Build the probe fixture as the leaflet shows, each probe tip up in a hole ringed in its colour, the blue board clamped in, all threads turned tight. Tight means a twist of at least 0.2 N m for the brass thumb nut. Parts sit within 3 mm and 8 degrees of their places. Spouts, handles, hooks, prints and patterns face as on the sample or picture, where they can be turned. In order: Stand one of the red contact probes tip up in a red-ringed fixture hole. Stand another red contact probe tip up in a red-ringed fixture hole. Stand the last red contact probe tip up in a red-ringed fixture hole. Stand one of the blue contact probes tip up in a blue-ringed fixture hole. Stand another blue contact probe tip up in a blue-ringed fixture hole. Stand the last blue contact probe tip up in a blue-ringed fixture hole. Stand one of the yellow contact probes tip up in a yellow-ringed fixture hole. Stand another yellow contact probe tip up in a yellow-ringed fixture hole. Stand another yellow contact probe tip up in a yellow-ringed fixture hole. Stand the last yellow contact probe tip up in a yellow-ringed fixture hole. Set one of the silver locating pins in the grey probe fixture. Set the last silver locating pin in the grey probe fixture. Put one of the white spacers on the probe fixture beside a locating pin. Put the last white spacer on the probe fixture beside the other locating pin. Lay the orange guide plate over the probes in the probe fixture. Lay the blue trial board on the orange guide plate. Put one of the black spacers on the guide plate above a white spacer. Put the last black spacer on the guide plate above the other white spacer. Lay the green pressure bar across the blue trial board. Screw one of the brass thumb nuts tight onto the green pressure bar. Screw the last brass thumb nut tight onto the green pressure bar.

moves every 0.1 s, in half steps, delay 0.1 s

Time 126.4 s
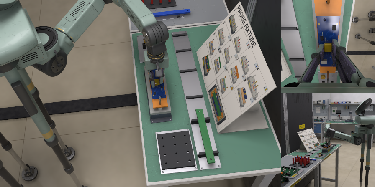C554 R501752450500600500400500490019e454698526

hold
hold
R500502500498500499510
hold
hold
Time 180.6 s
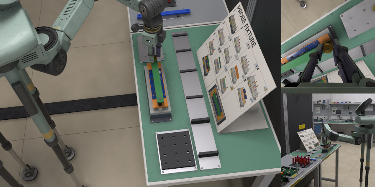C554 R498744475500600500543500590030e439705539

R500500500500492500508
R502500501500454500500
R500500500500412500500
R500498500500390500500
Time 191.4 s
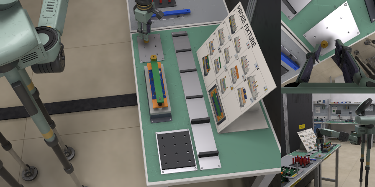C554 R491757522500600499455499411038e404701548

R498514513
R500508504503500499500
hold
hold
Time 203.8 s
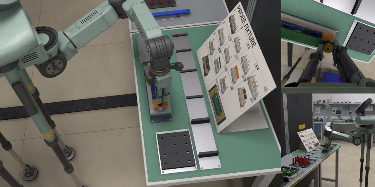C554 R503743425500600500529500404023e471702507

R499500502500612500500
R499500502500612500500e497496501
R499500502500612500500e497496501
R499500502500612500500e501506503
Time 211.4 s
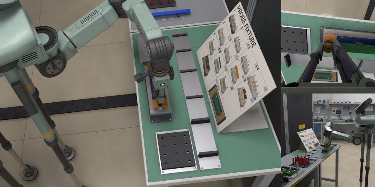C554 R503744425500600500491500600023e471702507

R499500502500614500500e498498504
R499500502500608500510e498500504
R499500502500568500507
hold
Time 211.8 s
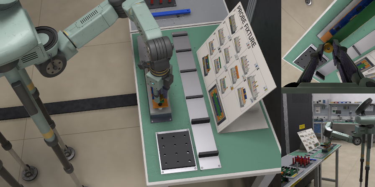C554 R503744425500600500567500574025e471702507

hold
R500500500498492499508
R500500500500454500500
R500500500500412500500
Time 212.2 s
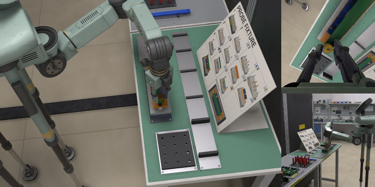C554 R503744425500600500573500568030e471703507

R500500500500392500500
R500500500500390500500e480456499
R501500498500388500500e483462498
R500498500500388500500e496488500
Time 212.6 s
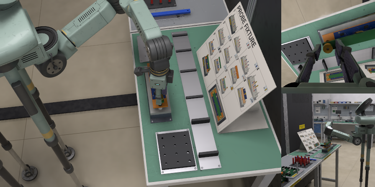C554 R503744425500600500509500600038e468695507

R500498500500390500500e499498502
R500500500500388500500e502504501
R500500500500388500500e499500502
R500500500500388500500e502504501
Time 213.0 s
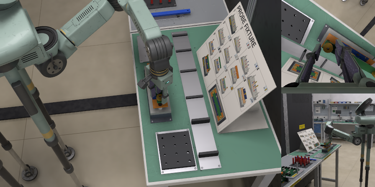C554 R503744425500600500432500573038e468693507

R500500500500386500500e497498501
R500500500500388500500e500502500
R502500501500388500500e499500502
R502500501500386500500e502504501
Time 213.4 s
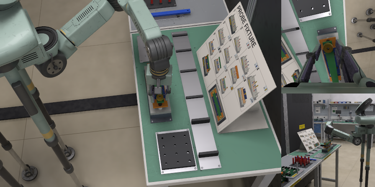C554 R503744425500600501400500500038e468693507

R500500500500388500500e499500502
R500500500500386500500e501504503
R500500500500388500500e499500502
R500500500500388500500e500502500
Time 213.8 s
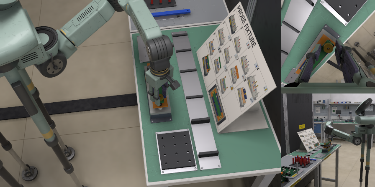C554 R503744425500600500434500425038e468694507

R500498500500386500500e497496501
R500498500500388500500e501504503
R499500502500388500500
R500502500500388500500e497496501
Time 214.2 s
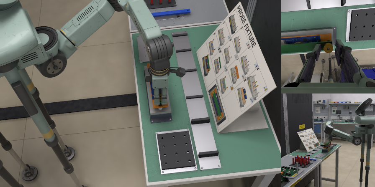C554 R503743425500600500511500401038e468694507

R500500500500388500500e498496499
R500500500500390500500e502506501
R500500500500386500500e497496501
R498500499500394500462
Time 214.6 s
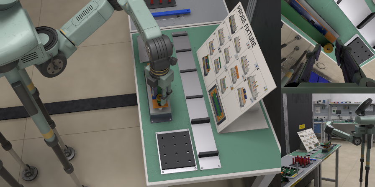C554 R503743425500600500581500441038e467693507

R500500500500434500500
R500502500500474500500
R500502500
hold
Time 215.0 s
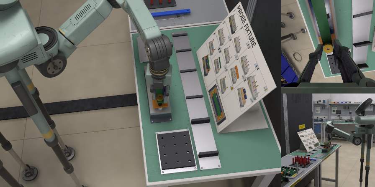C554 R503744425500600500599500489024e466689507

hold
R502500501500548500500
R502500501500594500500e518540504
R500500500500612500500
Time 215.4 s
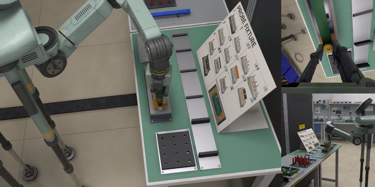C554 R503744425500600500597500476023e466691507

R500500500500612500500
R500500500500612500500
R500500500500612500500
R500500500500614500500e507516499
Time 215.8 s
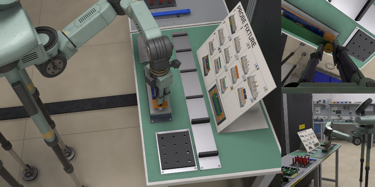C554 R503744425500600500548500412023e470699507

R500500500500612500500
R500500500500614500500e500500500
R500500500500612500500e497494501
R500500500500610500500e500500500
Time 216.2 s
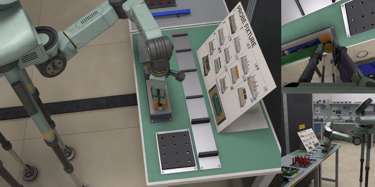C554 R503744425500600500466500406023e471702507

R500500500500612500500e500498500
R499500502500612500500
R499500502500614500500e497496501
R499500502500612500500
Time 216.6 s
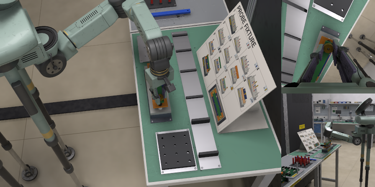C554 R503744425500600500407500462023e472703507

R499500502500612500500e498496499
R499500502502612501500e498492499
R499500502501612498500e501500498
R499500502501612498500e500498500
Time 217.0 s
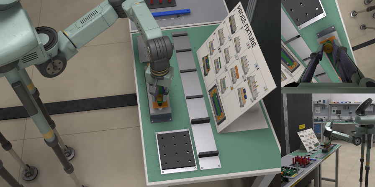C554 R503744425500600500410500543023e471702507

R499500502500612500500
R499500502500612500500e497496501
R499500502501614498500e497496501
R499500502501612498500e497496501
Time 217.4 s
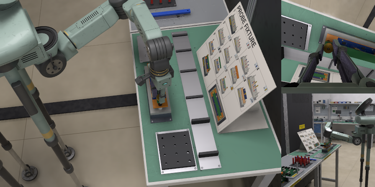C554 R503744425500600500472500596023e471702507

R501500503500612500500e500498500
R501500503500612500500
R501500503500606500510
R501500503500566500507
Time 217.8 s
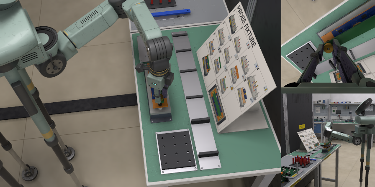C554 R503744425500600500553500585023e472703507

hold
hold
R499500497500492500508
R501500498500454500500
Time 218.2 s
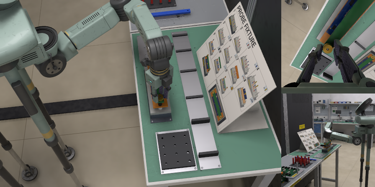C554 R503744425500600500575500566030e473706507

R500500500500412500500
R500500500500392500500
R500500500500388500500
R500500500500388500500
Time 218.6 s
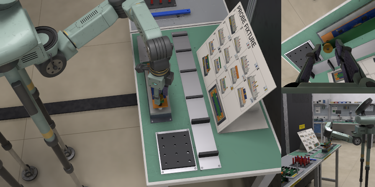C554 R503744425500600500530500595038e471701507

R500500500500388500500e480454499
R500498500500386500500e487472498
R500498500500386500500e496492500
R500500500499388502500e502504501
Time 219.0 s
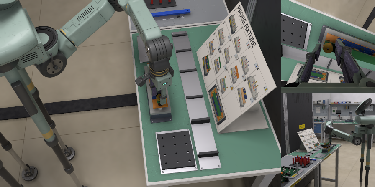C554 R503744425500600500449500586038e468693507

R500500500500386500500e500498500
R500500500500388500500e500502500
R500500500500390500500e499500502
R502500501500388500500e500500500
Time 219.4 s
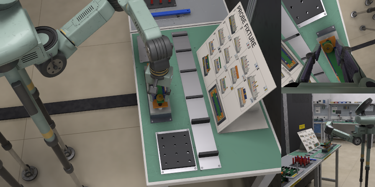C554 R503744425500600500402500519038e468694507

R502500501500386500500e499500502
R500500500500386500500e502504501
R500500500500390500500e499500502
R500500500500390500500e500502500
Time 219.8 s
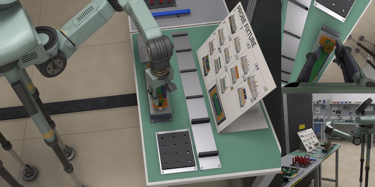C554 R503744425500600500420500440038e468694507

R500498500500386500500e499502502
R500498500500386500500e500500500
R500500500500388500500e499498502
R500500500500390500500e496492500
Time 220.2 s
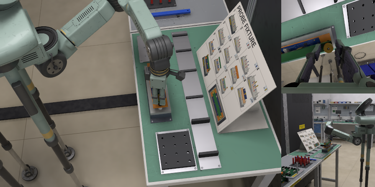C554 R503744425500600500491500400038e468694507

R499500502500386500500e497498501
R499500502500386500500e497496501
R500500500500388500500e502502501
R498500499500388500500
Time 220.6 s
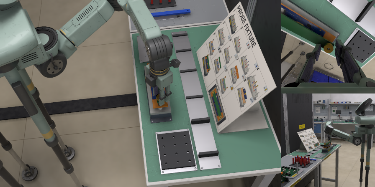C554 R503744425500600500568500426038e467693507

R498502499499396502462e494486499
R500500500500434500500
hold
R500502500
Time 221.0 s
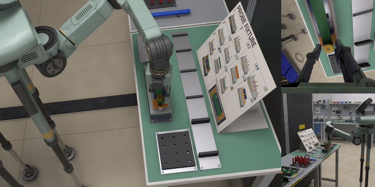C554 R503744425500600500599500487034e466691507

hold
hold
hold
hold
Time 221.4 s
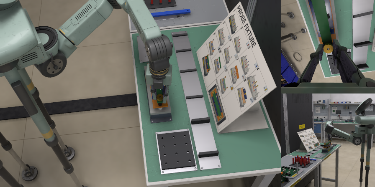C554 R503744425500600500599500489023e466691507

R500502500500546500500e513528502
R500502500500592500500
R500502500500610500500
R500502500500614500500
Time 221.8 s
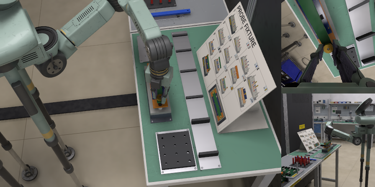C554 R503744425500600500590500457023e468695507

R500502500500612500500
R500502500500612500500e510522498
R500502500500616500500e504512500
R500502500500614500500e503508499
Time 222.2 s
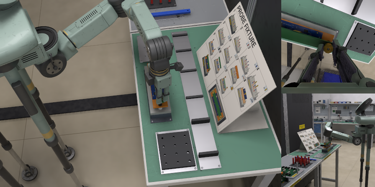C554 R503744425500600500529500404023e471701507

R500502500500614500500e498496499
R499502502500612500500
R499502502500614500500e497494501
R499500502500614500500
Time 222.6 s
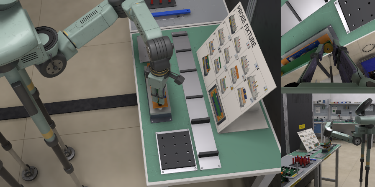C554 R503744425500600500448500414023e471702507

R499500502500614500500e500498500
R499502502500614500500e500500500
R499500502501612498500e500502500
R499500502501612498500e498496499
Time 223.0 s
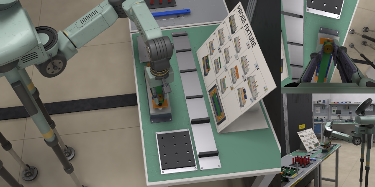C554 R503744425500600499402500482023e471702507

R499500502501612498500
R499500502501612498500e497494501
R501500503501614498500
R501500503501614498500e497494501
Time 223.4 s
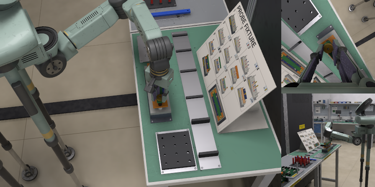C554 R503744425500600500420500560023e471702507

R501500503500614500500e498494499
R501500503500616500500e503504499
R502500501501616498500e500500500
R502500501501616498500
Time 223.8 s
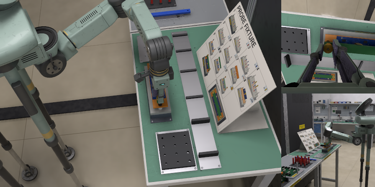C554 R503744425500600500491500600024e471702507

R499500502500616500500e504514500
R501500503500606500500e499498502
R502500501501568498500
R500500500501530498500
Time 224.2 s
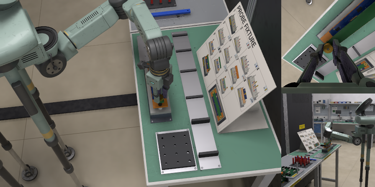C554 R503744425500600500566501575025e472703507

hold
hold
R501500503502524501500
R501500503502546501500
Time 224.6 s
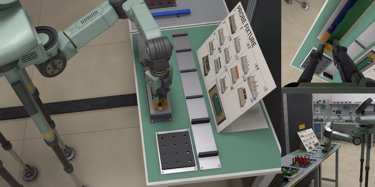C554 R503744425500600500575500566023e472703507

R501502503500534500500
R501502503500514500500
hold
hold
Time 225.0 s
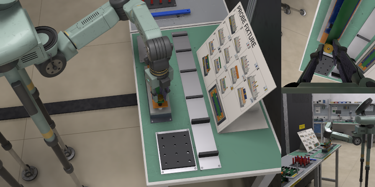C554 R503744425500600500587500549023e472705507

R501500503500500500511
hold
hold
hold
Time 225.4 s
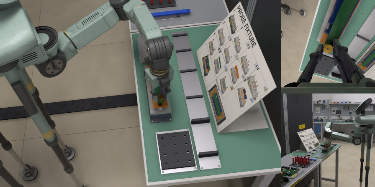C554 R503744425500600500588500548028e472705507

hold
R501488498
R498472499
R496452498
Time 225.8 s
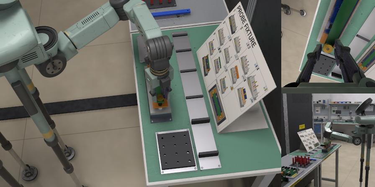C554 R503743425500600500588500548034e472705507

R494434499500498500536
R483424498500484500500e485448490
R472424497500468500500
R472444497502462501500
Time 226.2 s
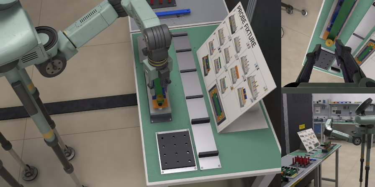C554 R501730425500600500585500552041e471697505

R481468497502464501500
R492488498500478500500
R496496500
hold
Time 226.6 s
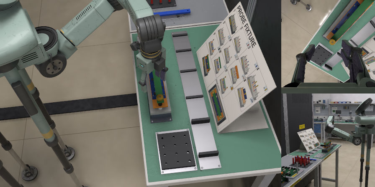C554 R497722424500600500570500571070e467690504

hold
hold
hold
hold
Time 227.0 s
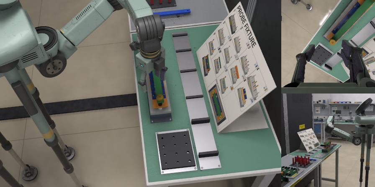C554 R497721424500600500570500571070e467690505

hold
hold
hold
hold
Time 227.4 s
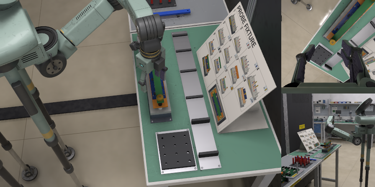C554 R497721424500600500570500571070e467690505

done
